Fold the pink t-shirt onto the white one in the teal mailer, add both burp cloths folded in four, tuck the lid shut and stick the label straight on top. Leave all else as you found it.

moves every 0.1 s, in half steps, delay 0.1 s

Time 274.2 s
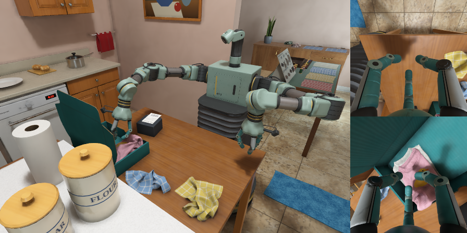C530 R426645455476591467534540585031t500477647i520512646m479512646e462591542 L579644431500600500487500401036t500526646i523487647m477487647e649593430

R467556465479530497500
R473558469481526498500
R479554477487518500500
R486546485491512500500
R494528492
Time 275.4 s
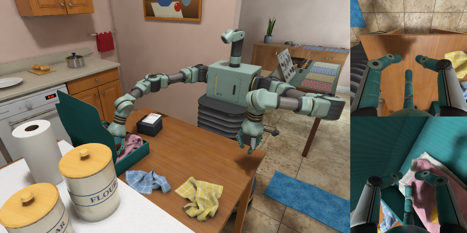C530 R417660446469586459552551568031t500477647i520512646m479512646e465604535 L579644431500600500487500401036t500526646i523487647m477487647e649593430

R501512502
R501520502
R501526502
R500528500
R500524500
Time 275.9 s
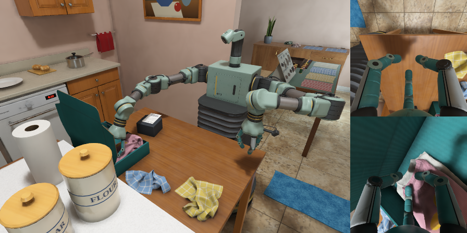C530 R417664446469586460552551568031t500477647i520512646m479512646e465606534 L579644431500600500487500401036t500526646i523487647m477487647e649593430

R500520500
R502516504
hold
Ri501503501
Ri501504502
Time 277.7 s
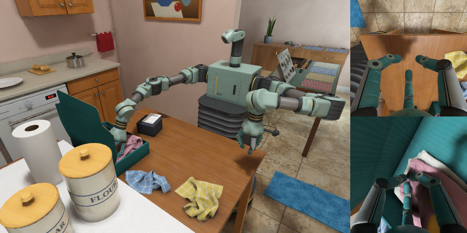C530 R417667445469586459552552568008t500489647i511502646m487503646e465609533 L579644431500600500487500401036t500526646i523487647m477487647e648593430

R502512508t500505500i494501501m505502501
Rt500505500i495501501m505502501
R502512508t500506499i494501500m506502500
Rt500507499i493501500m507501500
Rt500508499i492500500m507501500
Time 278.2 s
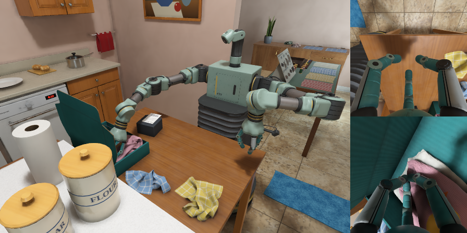C530 R417667446469586459552552568001t500492648i508500647m490500647e465609534 L579644431500600500487500401036t500526646i523487647m477487647e648593430

Rt500508498i492500499m508501499
Rm509500499
Rt500514493i485496493m514497494
Rt500526485i471488480m527489481
Rt500535475i461482464m537483466
Rt500538471i458481459m539482461
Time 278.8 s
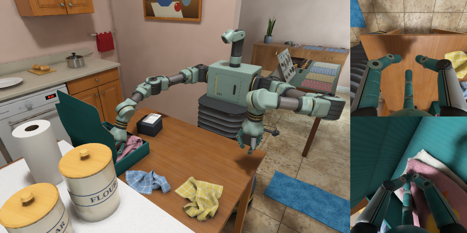C530 R417667446468585459552552568000t500492650i507499649m493500648e465609534 L579644431500600500487500401036t500526646i523487647m477487647e648593430

Rt500537472i460481460m537482463
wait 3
R503506505
R504500507
R505490506
R506478508
R505468511
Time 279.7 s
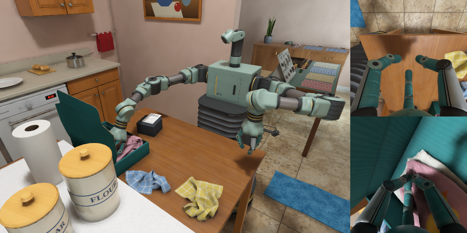C530 R418667446469586459552551568000t500493649i506500648m496501647e465608535 L579644430500600500487500401036t500526646i523487647m477487647e648593430

R505460511
R508460512
R508464512
R508470512
R507476510
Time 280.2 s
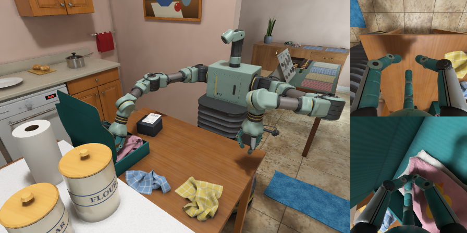C530 R419660448469586459552551568000t500494649i506501648m496501647e463604537 L579644431500600500487500401036t500526646i523487647m477487647e649593430

R506484508t500502497i498501498m501501499
hold
Ri497501498m502500499
Rt500517490i479491486m520490487
Rt500521487i475488481m524487482
Rt500514492i482492488m517492489
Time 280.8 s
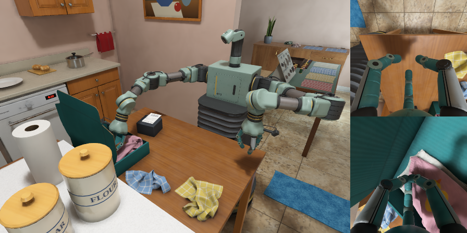C530 R419658448469586459552551568000t500493647i506502647m495503647e462602539 L579644431500600500487500401036t500526646i523487647m477487647e649593430

Rt500507496i491496495m509496495
Rt500504497i494499497m505498497
R500496504m505498497
B500500501
R497496508498502501500 B500500502
R496498511 B500500503
R494498514500502500500m506498497 B499499504
R493498517500502500500 B499499506
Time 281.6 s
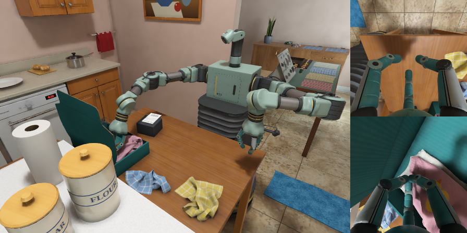C530 R419658448469586459552552568000t500492647i507503648m494504647e462602539 L580644431500600500488500401036t500526646i523487647m477487647e649593430

R490496521500504500500 B499499507
R487496522 B499498508
R485498523500504500500m505498497 B498498509
R483498529500506500500 B498498511
R480496532500506500500 B498498512
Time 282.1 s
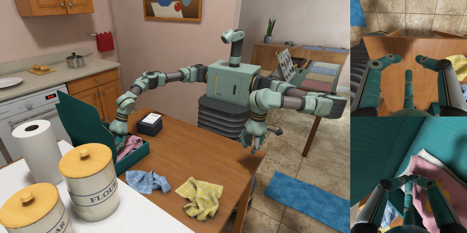C530 R420658448469586459552551568000t500493647i507503648m494504647e461602539 L583644431500600500490500400036t500526646i523487647m477487647e652593433

R479496535500508500500t500504498i494499497 B499497513
R478498536500508500500 B498497513
R475498539500508500500 B498497514
R474498542500508500500 B498497516
R471496546500508500500 B498497517
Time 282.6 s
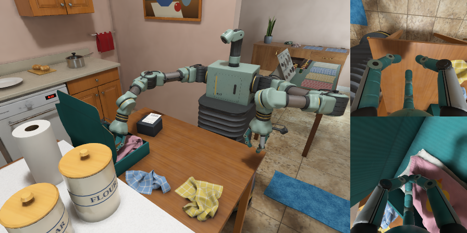C530 R420658448469586459552551568000t500493647i507504647m494504647e458601540 L589644433500600500495500400036t500526646i523487647m477487647e658593438

R470498547500508500500 B497497518
R467498550500510500500 B497497518
R467496550500510500500 B497496519
R464498554500510500500 B497496520
R462498555500510500500 B497496521
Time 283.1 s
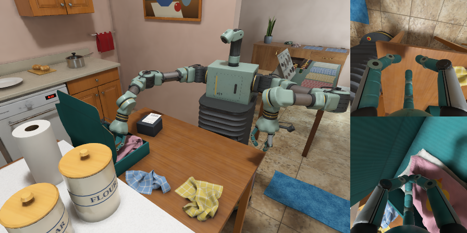C530 R420658448469586459552551568000t500493647i507504647m494504647e455601541 L597644435500600500502500400036t500526646i523487647m477487647e665593445

R462498557500512500500 B497496522
R462496559500512500500 B497495523
R461496560500512500500 B497495523
R459496561500512500500 B497496523
R457498562500512500500e483492542 B497496524
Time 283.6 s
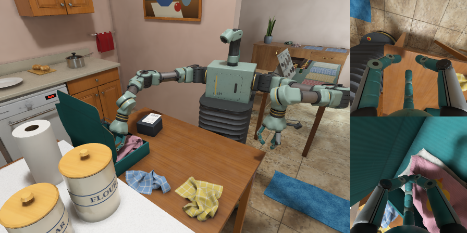C530 R420658448469586459552551568000t500493647i507504647m494504647e451600541 L606644439500600500511500401036t500526646i523487647m477487647e673593454

R460496563500514500500e482496540 B496495524
R458496564500514500500e482496540 B496495525
R456498569500514500500e480502546 B496495525
R455496567500514500500e481500543 B497495525
R455498567500514500500 B497495525
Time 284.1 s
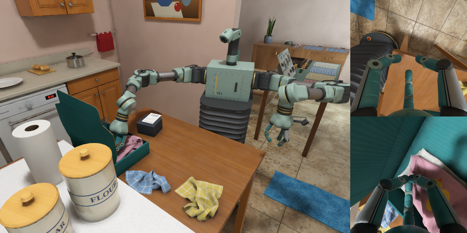C530 R420658448469586459552552568000t500493647i507504647m494504647e448599542 L616644444500600500520500402036t500526646i523487647m477487647e682593465

R454498565500514500500 B497495526
R455498567500512500500 B496495526
R455496567500512500500 B496495525
R454496570500514500500 B496495525
R455496567500514500500m505498498 B496495525
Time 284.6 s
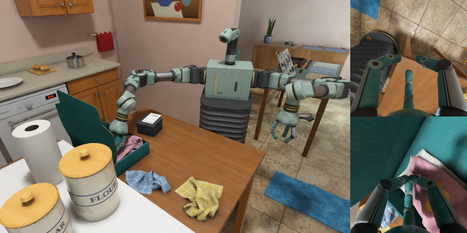C530 R419658448469586459552552568000t500493647i507504647m494504647e444599543 L626644450500600500529500404036t500526646i523487647m477487647e689593477

R454498565500514500500 B497495525
R456498564500512500500 B497495525
R456498564500514500500 B497495525
R459496565500512500500 B496496525
R458494564500514500500 B496496524
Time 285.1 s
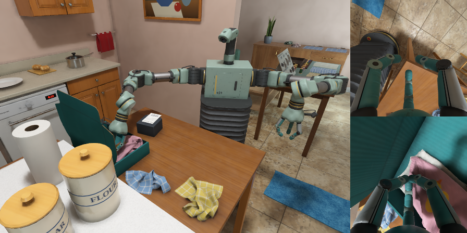C530 R419658448469586459552552568000t500493647i507504647m494504647e440600543 L635644457500600500538500407036t500526646i523487647m477487647e695593490

R460496563500512500500 B497496523
R461496560500512500500 B497495522
R462500557500512500500 L500498500 B497495522
R462498557500512500500 B497496522
R463496556500512500500 B497496521
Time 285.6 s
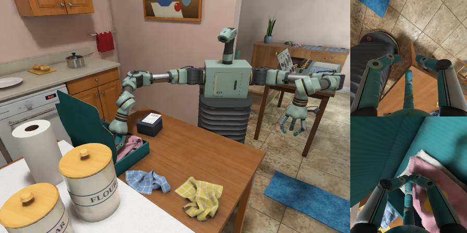C530 R419658449469586459553552568000t500493647i507504647m494504647e437602544 L642644464500600500545500411036t500526646i523487647m477487647e700593502

R467494555501510502500 B497496520
R468494552500510500500 B497496519
R466496548500510500500 B497497518
R468498547500510500500 B498497517
R471498544500508500500 B498497517
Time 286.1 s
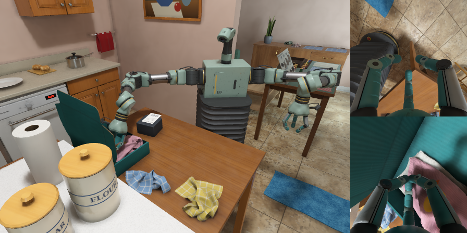C530 R419658449469586459553552568000t500493647i507504647m494504647e435603544 L648644470500600500552500414036t500526646i523487647m477487647e703593512

R474498542500508500500 B498497516
R475496539500508500500 B498497515
R477496538500508500500 B498497513
R478496536500508500500 B498497512
R480496532 B498498511
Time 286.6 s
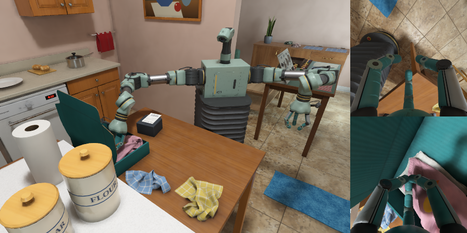C530 R418658450469586459553551567000t500493647i507504647m494504647e434605544 L653644475500600500556500417036t500526646i523487647m477487647e705593521

R483496529500506500500 B498498510
R486496525 B499498509
R487496522501504502500 B499499508
R487498520501504502500 B499499507
R492496515 B499499505
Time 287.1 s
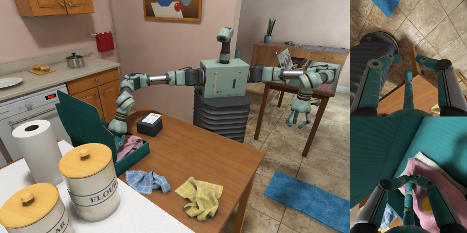C530 R418658450468586459553551567000t500493647i507504647m494504647e433606545 L655644479500600500559500419036t500526646i523487647m477487647e706593526

R494496514500502500500 B500499504
hold
R499496507 B500500502
R500496504
hold
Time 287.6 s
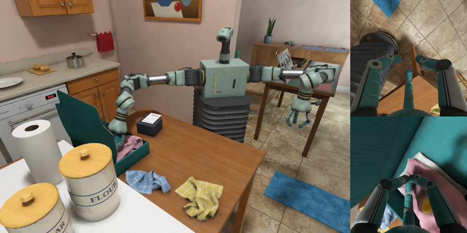C530 R418658450468586460553551568000t500493647i507504647m494504647e433606545 L656644480500600500560500420036t500526646i523487647m477487647e706593528

hold
hold
R503496501501506497500
R504496500503512492500t500498499i500501498m500502499
R505494497504522485500t500485500i511508500m488508500
R507496496505530479500t500477500i519513500m480513500
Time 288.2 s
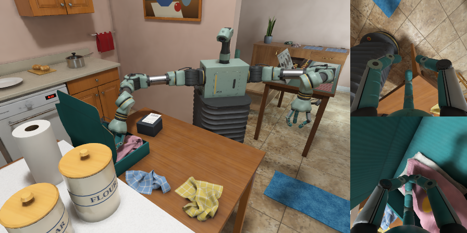C530 R418658450469586461555550566000t500492647i507504647m494504647e433606544 L656644480500600500560500420036t500526646i523487647m477487647e707593528

R507496496506534477500t500479500i519512500m481511500
R507496496508536476500i512507500
R505494497508538476500t500496500m495502500
R505494497508538476500i502500500
R504494496508538476500t500501500
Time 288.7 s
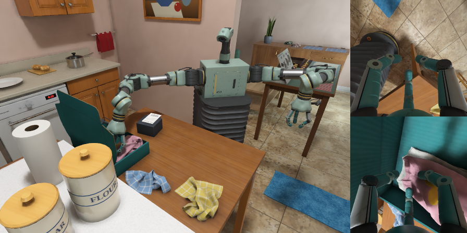C530 R419658449475593471576537553046t500468647i526516647m474517647e435604537 L656644480500600500560500420036t500526646i523487647m477487647e707593528

R505496497508536476500i500499500
R505496497508538476500m500499500
R504496498509538478500t500501500i499499500m501499500
R503498496508540480500
R503500496509540482500
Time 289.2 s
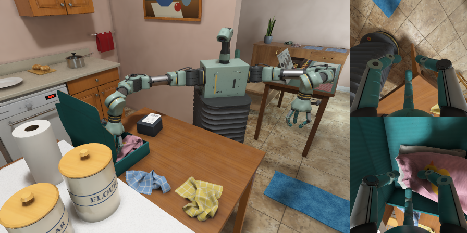C530 R420658449485597482593520532046t500469647i526516647m474516647e437602529 L656644480500600500560500420036t500526646i523487647m477487647e707593528

R504502498511540486500
R504504498511540486500
R504506498511540486500
R504508498511540486500
R504506498510534488500
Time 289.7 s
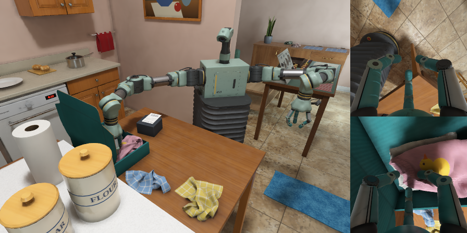C530 R420659448493599492600507505044t500470647i526515647m474515647e441602521 L656644480500600500560500420036t500526646i523487647m477487647e707593528

R503504501509528491500
R503502501
hold
hold
R502496504
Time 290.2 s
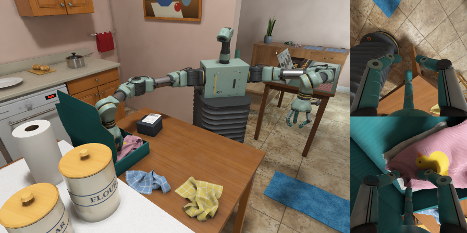C530 R421661448499600499599501487044t500470647i526515647m474515647e444602516 L656644480500600500560500420036t500526646i523487647m477487647e707593528

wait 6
R501498502
R497502499
R496510496
R495516494
R496520496
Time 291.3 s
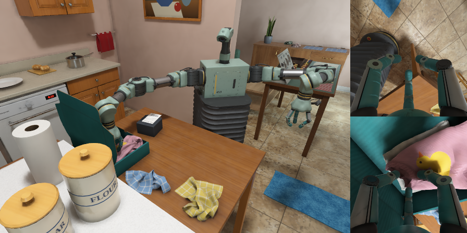C530 R420662447499600499599501487044t500470647i526515647m474515647e445602515 L656644480500600500560500420036t500526646i523487647m477487647e707593528

R499520498
R501518502
R501514502
R501508502
hold
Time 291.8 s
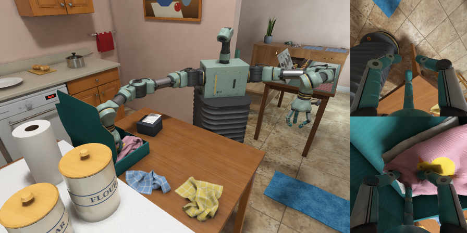C530 R420666446499600499599501487044t500470647i526515646m474515647e446604513 L656644480500600500560500420036t500526646i523487647m477487647e707593528

hold
hold
Rt500505500i497498501m504497500
R499504503
Rt500505500i497498501m504497500
Rt500505500i496498500m504497500
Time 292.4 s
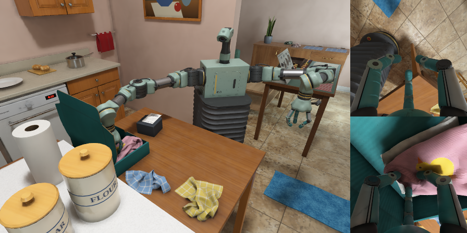C530 R420666446499600499599501487038t500473647i524514646m477513647e446604513 L656644480500600500560500420036t500526646i523487647m477487647e707593528

Rt500505500i496498500m504498500
Rt500505500i500501500m505498500
R498504501t500505500m505498500
Rt500505500i501500500m505497500
Rt500506500i501500501m505497500
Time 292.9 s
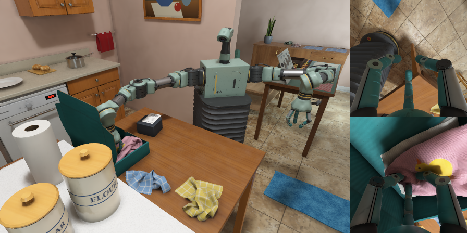C530 R420666446499600499599501487028t500480647i523513646m483510647e446604513 L656644480500600500560500420036t500526646i523487647m477487647e707593528

Rt500506500i502501501m505497500
Rt500506500m505497500
Rt500506500m505497500
Rt500506500m505497500
Rt500507499m505497499
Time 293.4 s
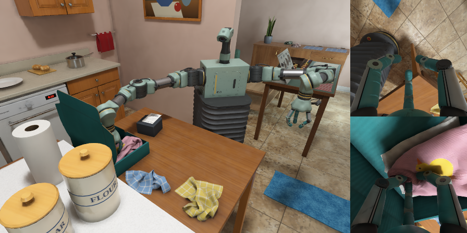C530 R419666446499600499599501487018t500488647i523514646m490506647e446604513 L656644480500600500560500420036t500526646i523487647m477487647e707593528

Rt500507499m505497499
Rt500502499m506496499
hold
Rt500509495i494495498m510493494
Rt500521488i479487490m523486482
Rt500531479i468481479m533480467
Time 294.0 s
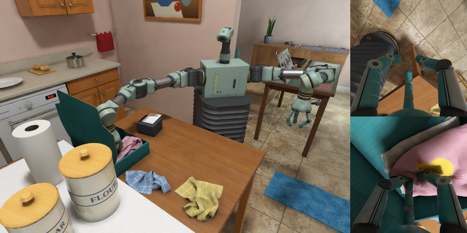C530 R420666446499600499599501487014t500491648i523514646m493505648e446604513 L656644480500600500560500420036t500526646i523487647m477487647e707593528

Rt500532477i471483479m535477463
Ri478487484m535476464
R501502502
R501504502
hold
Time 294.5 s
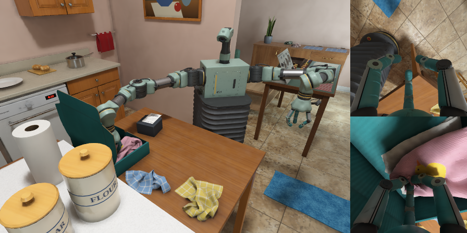C530 R419667446499600498599501487002t500495646i511507641m495508647e446604513 L656644480500600500560500420036t500526646i523487647m477487647e707593528

hold
R501504502
R501506502
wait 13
R500500504
R500494504498502501500
R501484506496502502500
R504476507495500503500
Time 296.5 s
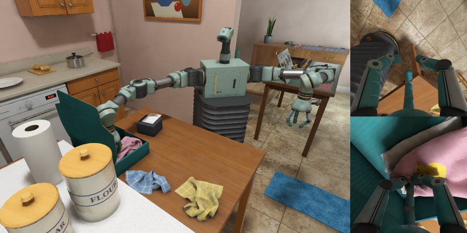C530 R419667446499600498599501487002t500495646i511507641m495508647e446604513 L656644480500600500560500420036t500526646i523487647m477487647e707593528

R504468509495500503500
R506464508494500505500
R509462509494500505500
R510464511492500506500
R511466513492500506500
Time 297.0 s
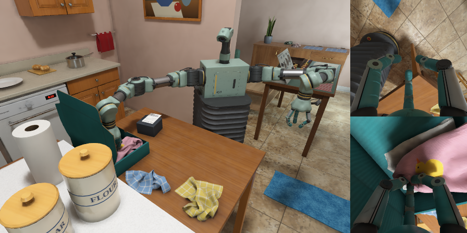C530 R420661447496600495599504487002t500494646i511507641m495508647e443602518 L656644480500600500560500420036t500526646i523487647m477487647e707593528

R509468513492500506500
R508472512494500505500
R507476510495500503500
hold
R504490504
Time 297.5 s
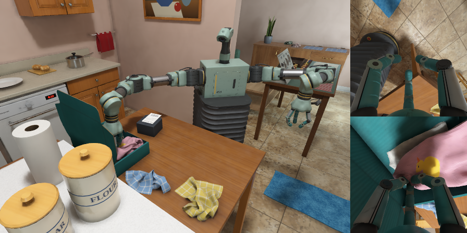C530 R421656449492599490599507486002t500494646i511507641m495508647e440601524 L656644480500600500560500420036t500526646i523487647m477487647e707593528

hold
hold
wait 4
R506486508497500504500
R511472513496500504500
R515452521492500506500
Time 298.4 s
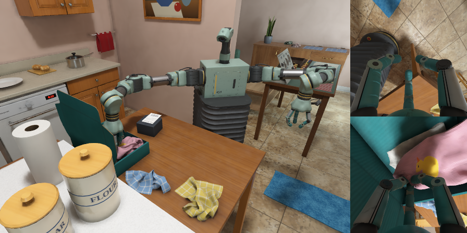C530 R422654449491599488599507486002t500494646i511507641m495508647e439601525 L656644480500600500560500420036t500526646i523487647m477487647e707593528

R520436526488500508500
R521426529487500509500
R524422530486500512500
R523422529486500512500
R523422529486500512500
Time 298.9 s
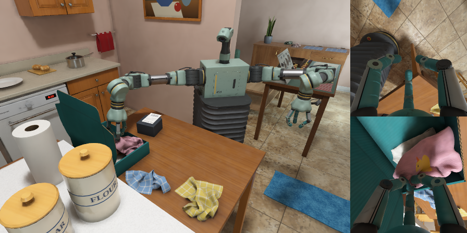C530 R425642454485597480598512486002t500494646i511506641m495508647e436600534 L656644480500600500560500420036t500526646i523487647m477487647e707593528

R521422528486500512500
R521420528486500512500
R521422528486500512500
R522420527485500510500
R521420525487500509500
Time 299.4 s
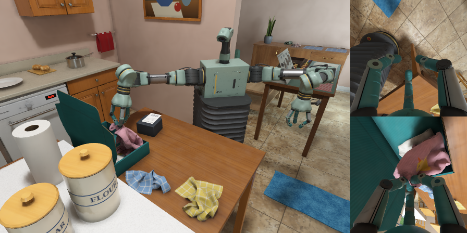C530 R429626459477593470597519484002t500494646i511506641m495508647e434600540 L656644480500600500560500420036t500526646i523487647m477487647e707593528

R518420522485500510500
R513418518486500512500
R511418513486500512500
R506416508486500512500
R504416503486500512500e506472490
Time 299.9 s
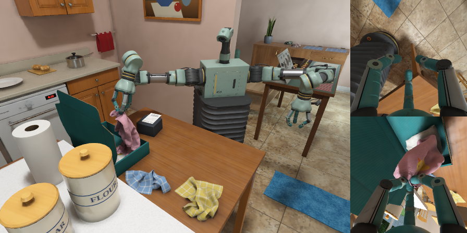C530 R432610462470587461595524482002t500494646i511506641m495508647e434598541 L656644480500600500560500420036t500526646i523487647m477487647e707593528

R499416498486500512500e507468487
R497416495487500511500e509464487
R492418493487502511500e511460486
R490420489487502511500
R489430487489500510500
